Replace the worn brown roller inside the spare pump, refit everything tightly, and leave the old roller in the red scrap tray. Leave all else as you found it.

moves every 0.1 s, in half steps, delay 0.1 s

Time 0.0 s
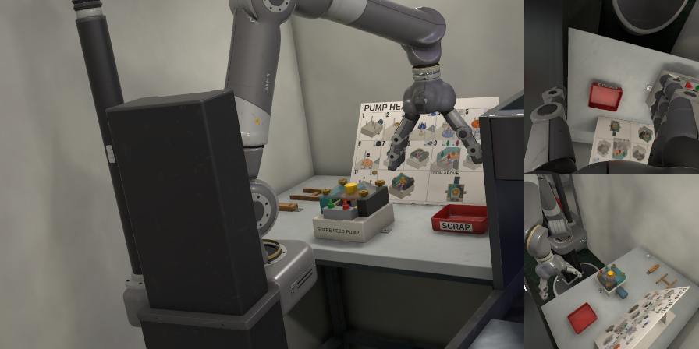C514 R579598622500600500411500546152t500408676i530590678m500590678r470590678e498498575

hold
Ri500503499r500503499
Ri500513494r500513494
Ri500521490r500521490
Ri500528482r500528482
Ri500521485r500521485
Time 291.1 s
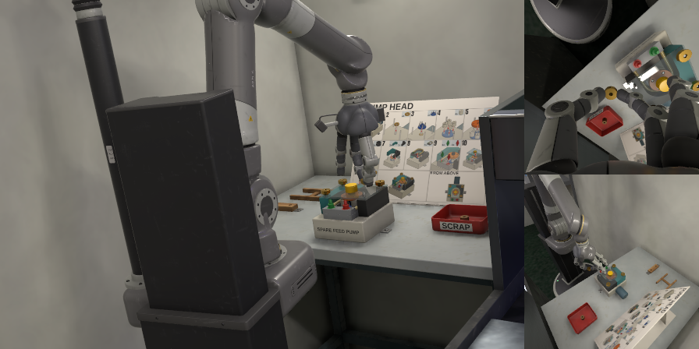C514 R541606644500600500464500593018t500477675i530601674m500518677r470595676e483495576

R499488545500400500500
R500500543500400500500i500496501
R499520537500400500500
R500534527500400500500
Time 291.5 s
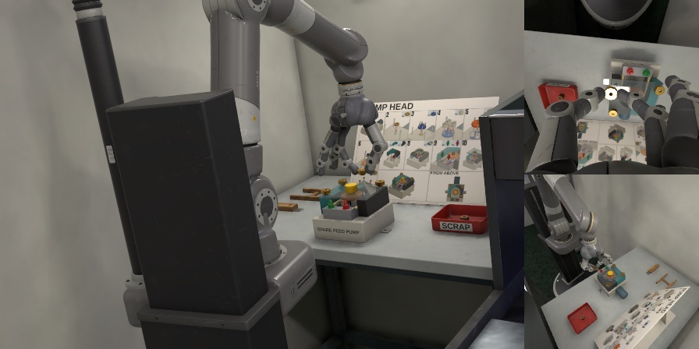C514 R540605654500600500409500541018t500477675i530596675m500518677r470595676e487497582

R500542516502408500500
R499540506502424500500
R500524500500458500500
R500508500
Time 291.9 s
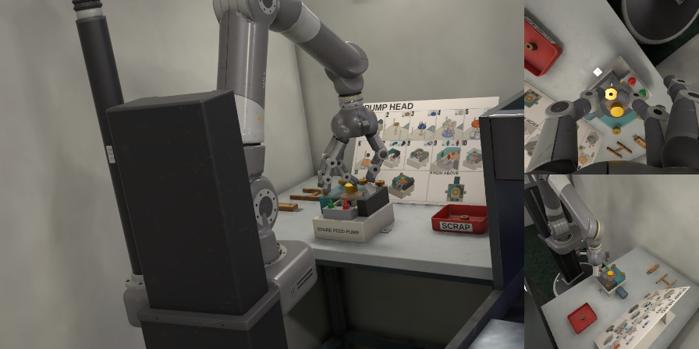C514 R540613657500600499402500479018t500477675i530595676m500518677r470595676e490499585

hold
hold
Ri500505498r500507497
Ri500507497
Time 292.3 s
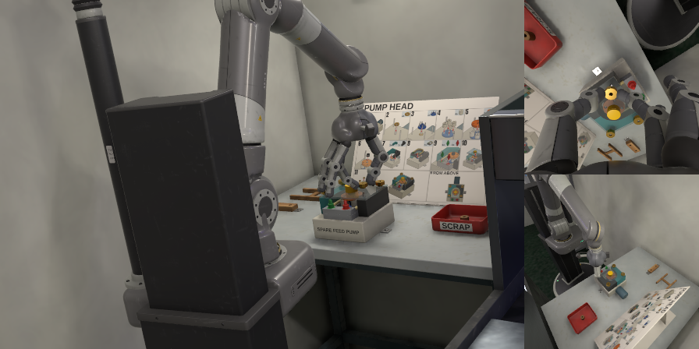C514 R540614657500600500403500478018t500477675i530596675m500518677r470596676e490499585

Ri500507497r500507497
Ri500507496r500507496
Ri500507496r500507496
Ri500506496r500506496
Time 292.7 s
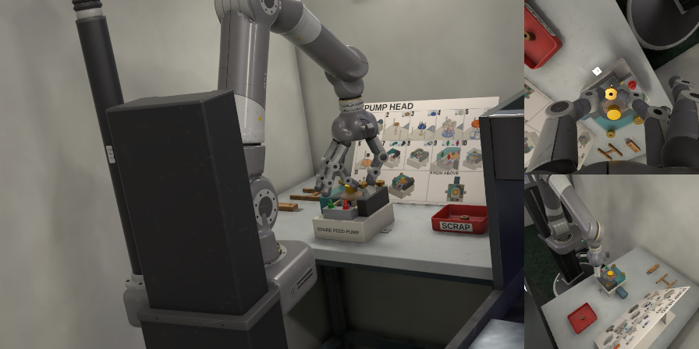C514 R540614657500600500402500478018t500477675i530605671m500518677r470605671e490499585

Ri500506496r500506496
Ri500506496r500506496
hold
hold
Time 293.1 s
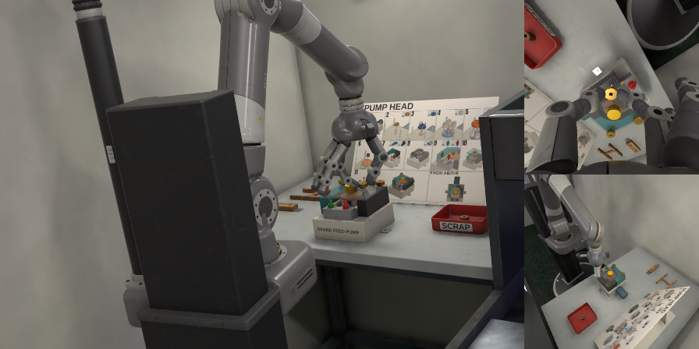C514 R540614657500600500402500478018t500477675i530611667m500518677r470612667e490499585

R498508500
R499518498
R499520498502500500500
R500518500502506500500
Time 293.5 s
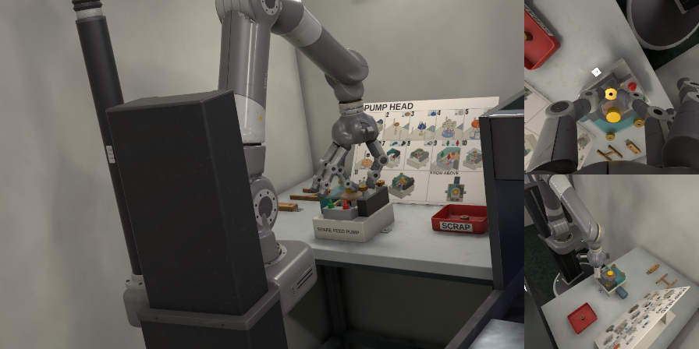C514 R540617657500600500402500478018t500477675i530612666m500518677r470612666e491499586

R500510500500540500500
R500504500500578500500
R500500500500594500500
R500500500500596500500
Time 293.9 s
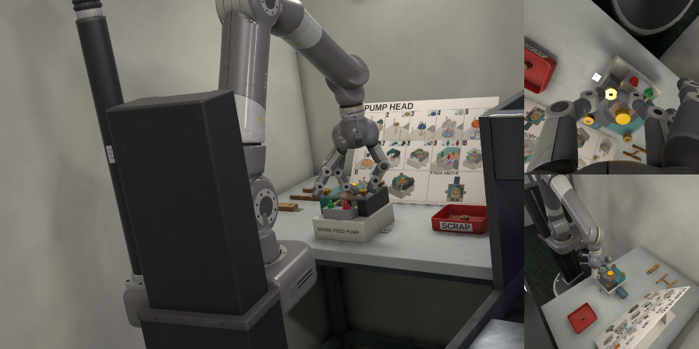C514 R540618657500600500404500527018t500477675i530612666m500518677r470612666e490499587

R500500498500596500500
R500500498500594500500
R500500498500596500500
R499500498500596500500
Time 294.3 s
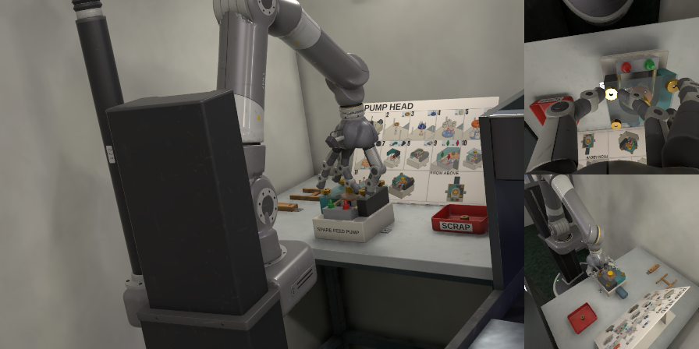C514 R540618657500600500448500586018t500478675i530612666m500519678r470612666e489499588

R499500498500596500500
R499500498500596502500
R499500498500596502500
R498500500500596500500
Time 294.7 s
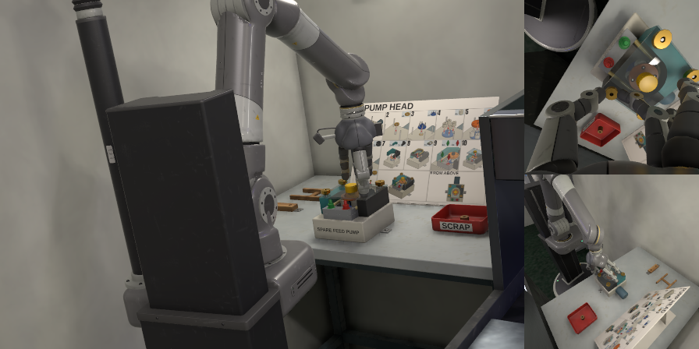C514 R540618657500600500521500598018t500478675i530612666m500519678r470612666e488499590

R498500500500594500500
R499500498500596500500
R499500498500596500500
R498500500500596500500
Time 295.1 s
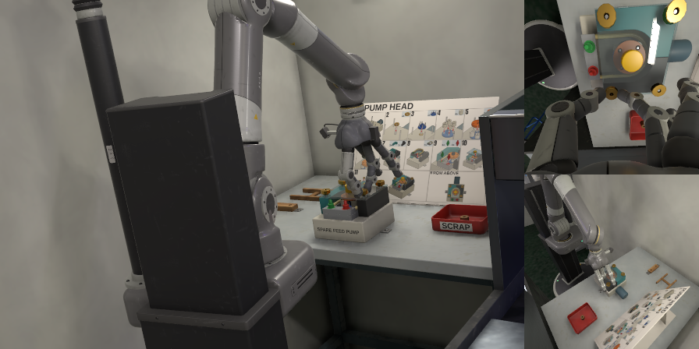C514 R540618657500600500582500558018t500478675i530612666m500519678r470612666e486499591

R498500500500582500500
R498500500500546500500
hold
hold
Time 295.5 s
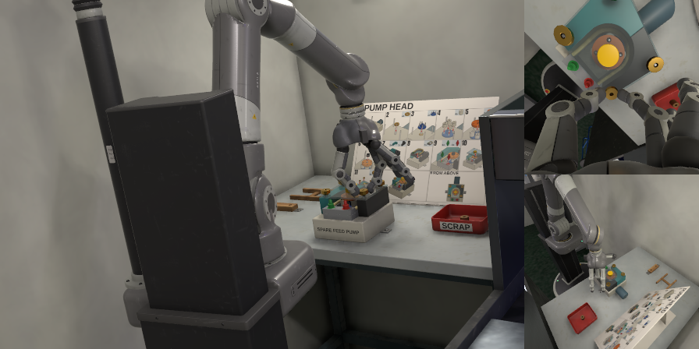C514 R540618657500600500598500522018t500478675i530612666m500519678r470612666e485499591

R508500502t500507498i500505496m500488496r500505496
R519502507t500503499i500502498m500494498r500502498
R518502519t500501500i500499501m500501500r500499501
R515502532t500501499m500505501
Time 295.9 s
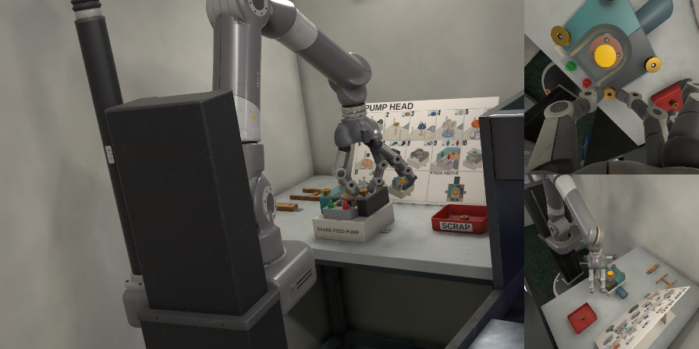C514 R542618658499600500597500522020t500472677i530614664m500516677r470615664e486500594

R522502536t500502499i500498502m500507501r500498502
R533500526t500501499m500507501
R541500510t500500498i500504497m500506500r500504497
R541500491t500499499i500508494m500505500r500508494
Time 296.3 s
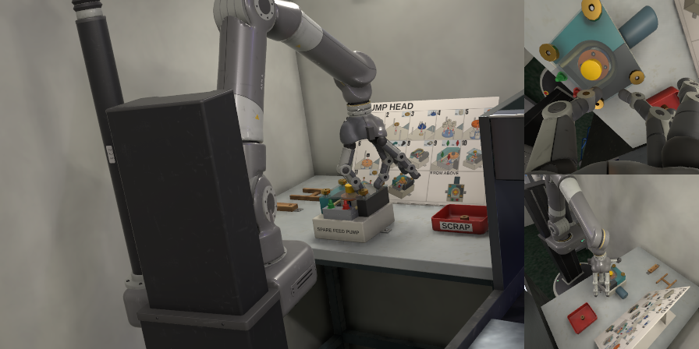C514 R548618664500600500598500522029t500471676i530613666m500524678r470613666e489503599

R535500475i500510493r500509493
R523500462t500498500i500508494r500508494
R506500456i500505496r500505496
R489502458t500496501r500503497
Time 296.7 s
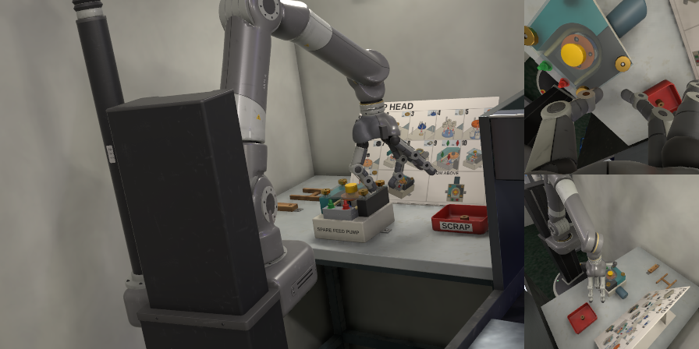C514 R553618658500600501598500522030t500473675i530623659m500527678r470623658e490502597

R474502469t500495501i500503497
R463500481t500494501r500501499
R461500499t500493502
R463500518
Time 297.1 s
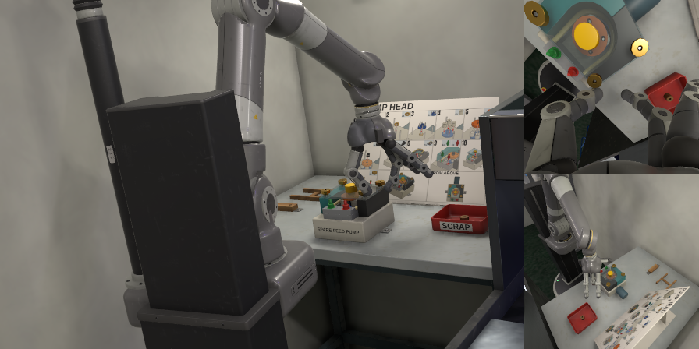C514 R547618653500600501598500522032t500471675i530622659m500527678r470625657e487500591

R472502530t500495502
R485502536
R499500537
R510500535t500501500
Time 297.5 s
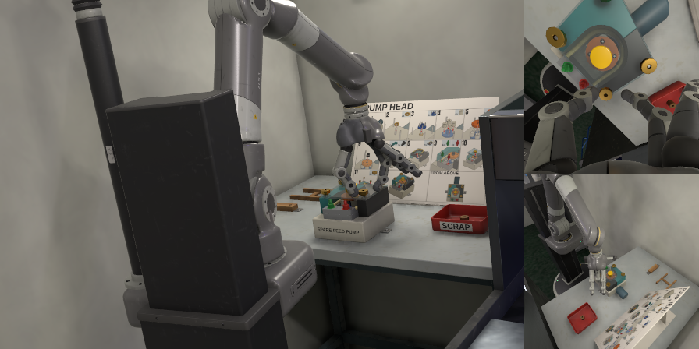C514 R543618660500600500597500523038t500465677i530622659m500527678r470625657e487501595

R523500526t500503500e507514530
R534500514
R537500499500500500500t500504499
R538500480t500505498
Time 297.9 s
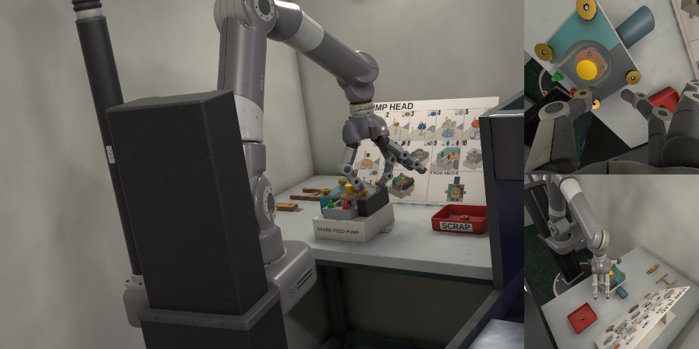C514 R549618664500600500597500522038t500466677i530622659m500527678r470625657e489504600

R527500465t500506498
R516500450t500504499
R495500453
R478502462
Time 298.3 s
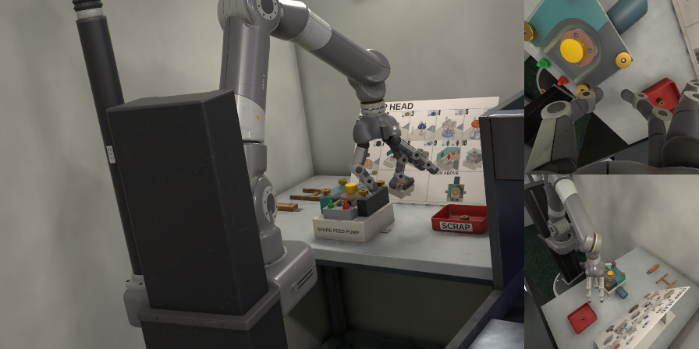C514 R552618656500600500598500522030t500474675i530622659m500527678r470625657e489502596

R468500478t500497501
R461500491
R462500512t500494502
R469500527t500493502
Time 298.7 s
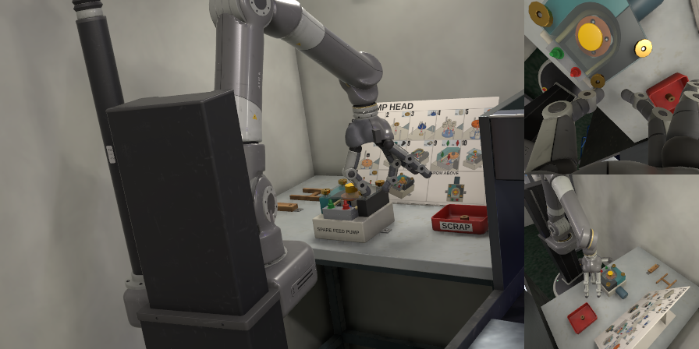C514 R546618653500600500597500522030t500473675i530622659m500527678r470625657e486500592

R479502538
R492504541
R508500537
R519500531
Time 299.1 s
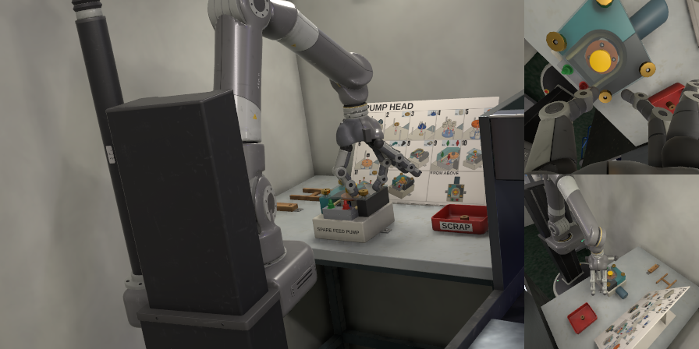C514 R543618661500600500597500523037t500466677i530622659m500527678r470625657e486502596

R530500520t500503499
R538500503
R536500486t500504499
R532500471t500504499
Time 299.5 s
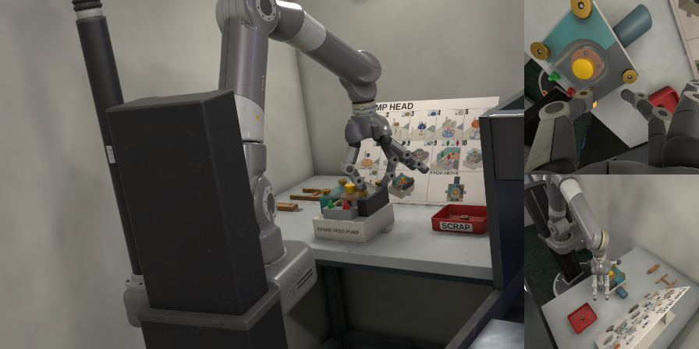C514 R550618664500600500598500522035t500468676i530622659m500527678r470625657e490504600

R519500455t500503499
R501500453
R483502461
R470500472t500498501
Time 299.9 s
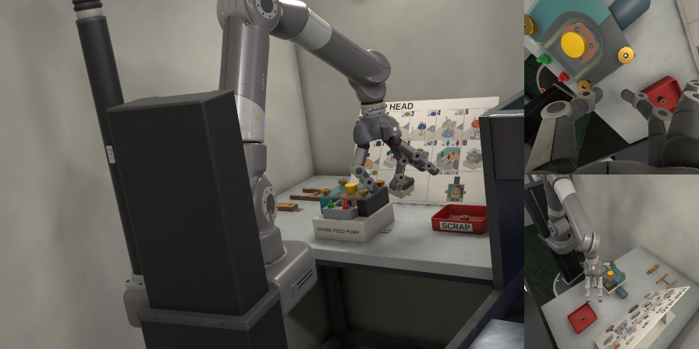C514 R552618655500600500598500522030t500474675i530622659m500527678r470625657e489501595

R464500489t500496501
R460500505t500495502
R466500521t500494502
R476500531t500494502
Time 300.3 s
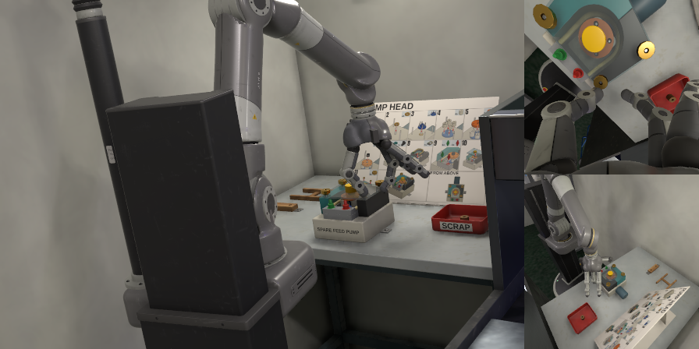C514 R544618654500600500597500523033t500471676i530622659m500527678r470625657e486500592

R488502526
hold
Rt500501500
Rt500502499
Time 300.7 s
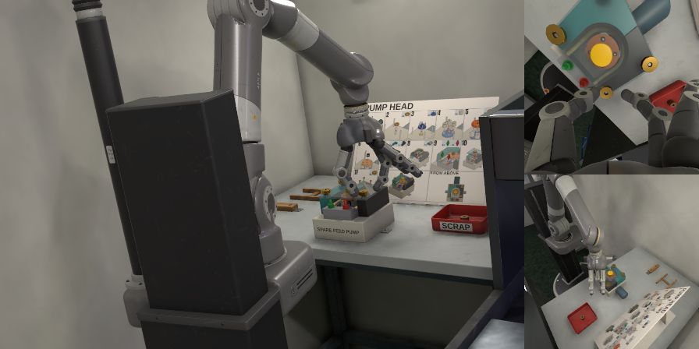C514 R543618657500600500597500523037t500467677i530622659m500527678r470625657e486500593

R501500504t500503499
R500500516
R503500530t500504499
R517502533t500505499
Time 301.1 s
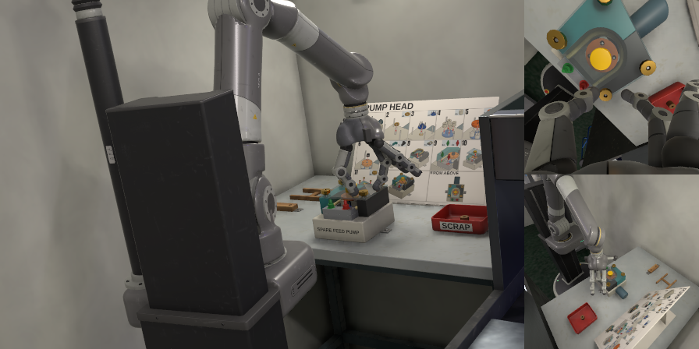C514 R543618661500600500597500523036t500467676i530622659m500527678r470625657e486501596

R529502525
R537500507t500505499
R540500489
R534500471
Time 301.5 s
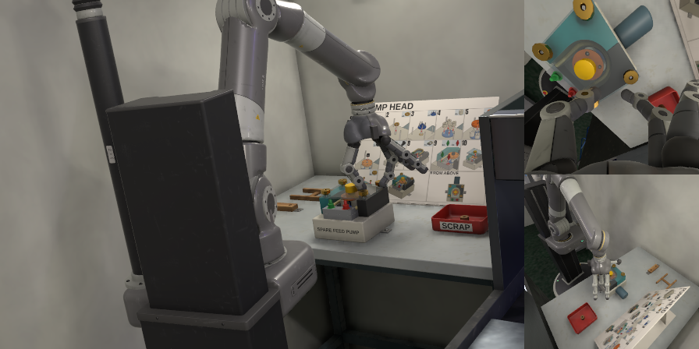C514 R550618663500600500597500522032t500472675i530622659m500527678r470625657e490504600

R522502460
R502500457
R487500462t500499500
R472500471t500497501
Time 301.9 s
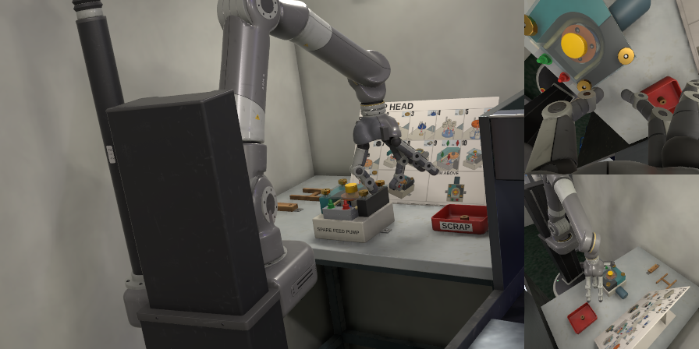C514 R552618655500600500597500522030t500474675i530622659m500527678r470625657e489502595

R462500485
R462500505t500496501
R468500523t500495501
R478500534
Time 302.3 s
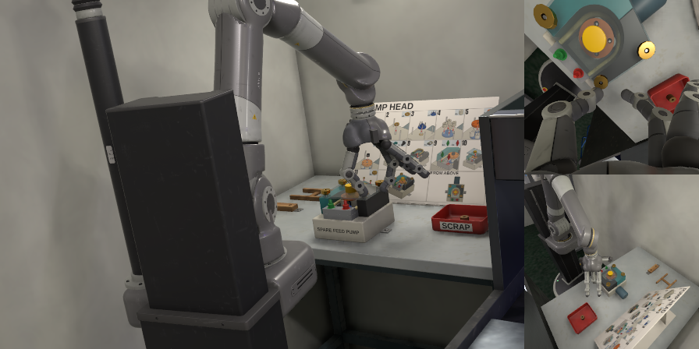C514 R544618654500600500597500523032t500471676i530622659m500527678r470625657e486500592

R488500540t500498501
R502502542
R515502539
R529502525t500503500
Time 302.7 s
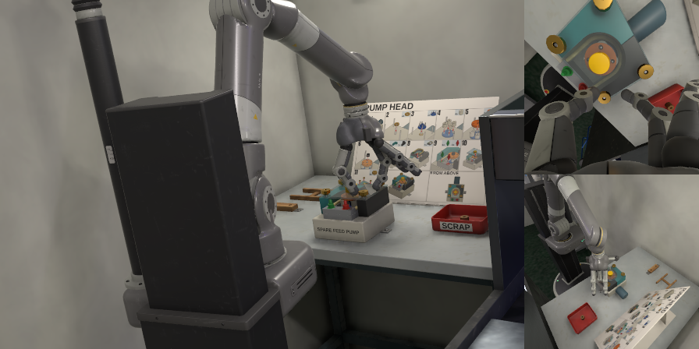C514 R544618662500600500597500523036t500467677i530622659m500527678r470625657e487502597

R539500509t500503499
R540500489t500504499
R535500473t500504499
R522500458t500504499
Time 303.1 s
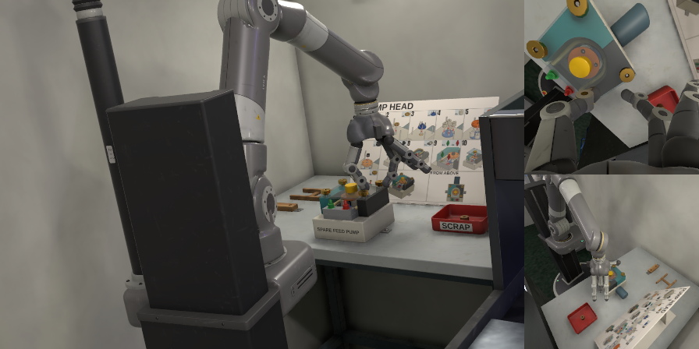C514 R551618663500600500598500522032t500472676i530622659m500527678r470625657e490504600

R506500450t500501500
R485500459
R474500471t500498500
R464500487t500497501
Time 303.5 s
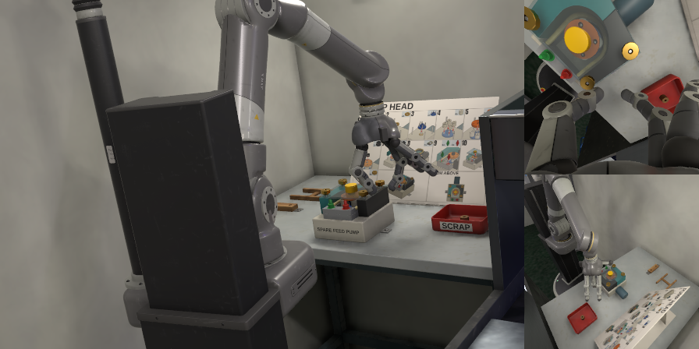C514 R550618653500600500598500522029t500474675i530622659m500527678r470625657e488501593

R460500505t500496501
R468500521
R476500531t500496501
R480502524
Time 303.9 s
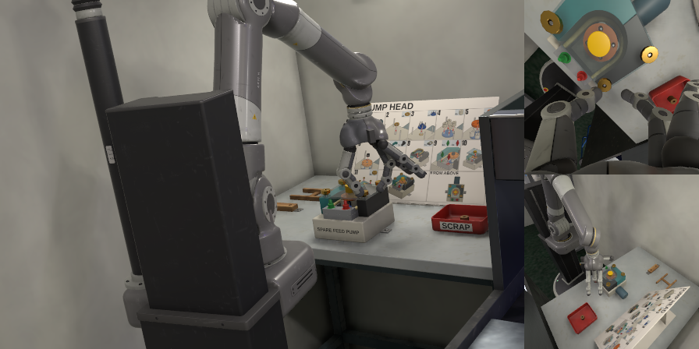C514 R543618656500600500597500523034t500470676i530622659m500527678r470625657e486500592

R482506508
R488502497
Rt500501500
R500500500
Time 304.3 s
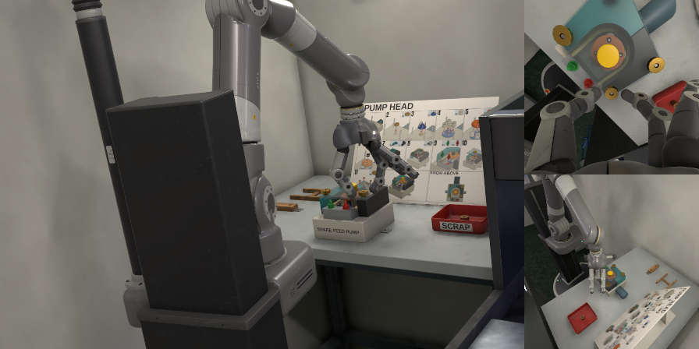C514 R540619657500600500597500523034t500470676i530622659m500527678r470625657e485500592

hold
R500500500500494500500t500501500
R500500500500460500500
R500500500500430500500
R500500500500450500500
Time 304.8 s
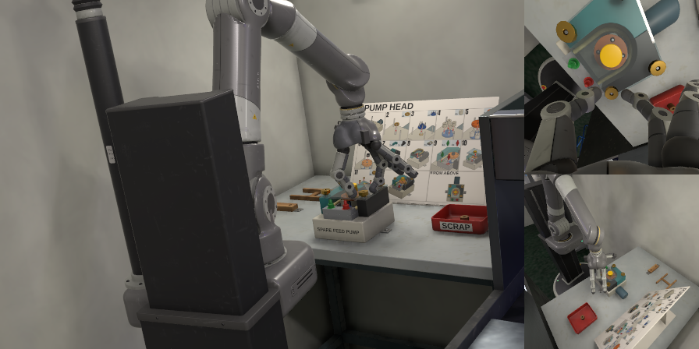C514 R540619657500600500590500543033t500470676i530622659m500527678r470625657e486500591

R500498500500484500500
hold
R500500500
Rt500507501i500503497m500496501r500501499
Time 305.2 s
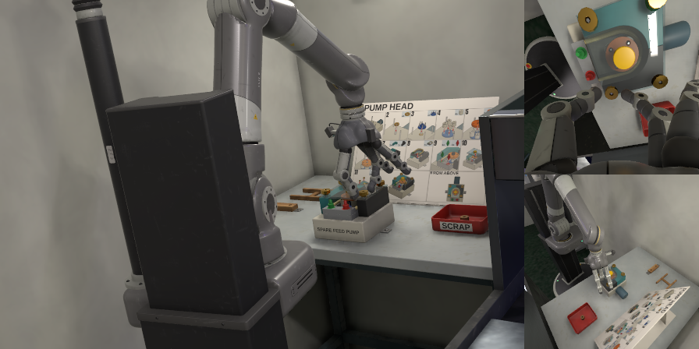C514 R540619657500600500583500556033t500471676i530622659m500527678r470625657e486500591

Rt500511498m500492498
Rt500512498m500492498
Rt500512496i500503497m500492497r500501499
Rt500512496m500492497
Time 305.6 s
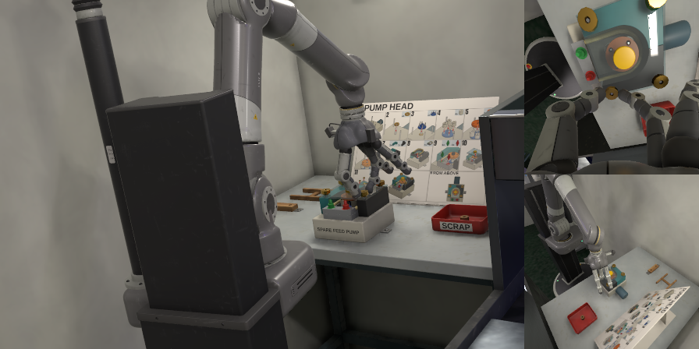C514 R540619657500600500583500555018t500479675i530622660m500521677r470626656e486500591

Rt500512496i500503497
hold
Ri500503497m500491497
Ri500503497
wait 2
R503498503500542500500
R503498503500586500500
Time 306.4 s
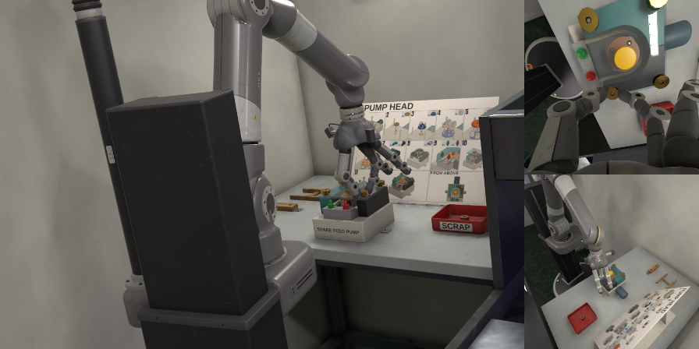C514 R540619657500600500590500544018t500480675i530620661m500521677r470626655e486500592

R502500500500600500500
R502500500500602498500
R504498501500602498500
R502498499500602500500
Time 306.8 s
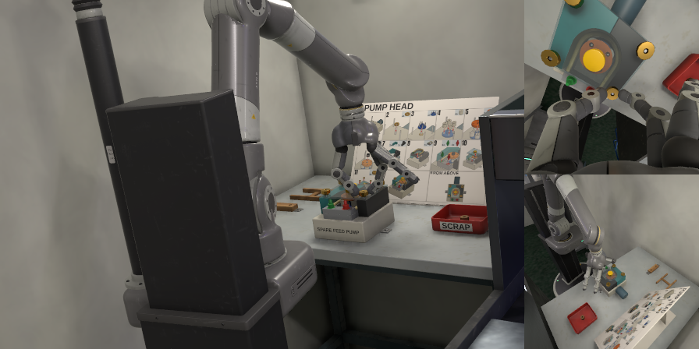C514 R540619657500600500595500468018t500480675i530620661m500521677r470626655e484500593

R502500499500602500500
R502500499500602500500
R502498499500602500500
R502498499498602500500
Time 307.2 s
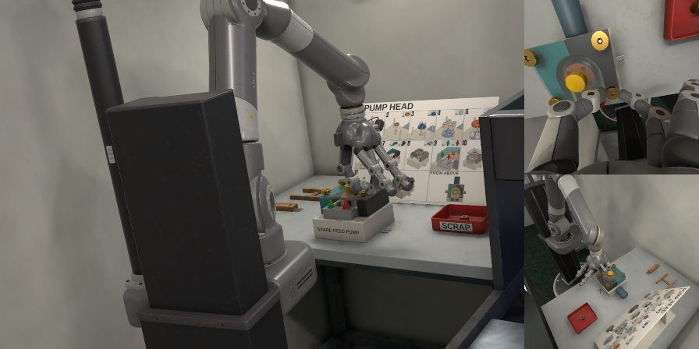C514 R540619657500600500544500410018t500480675i530620661m500521677r470626655e482500595

R500498498498602500500e482502516
R500500498500600500500
R501500496500602500500
R500500498500604500500
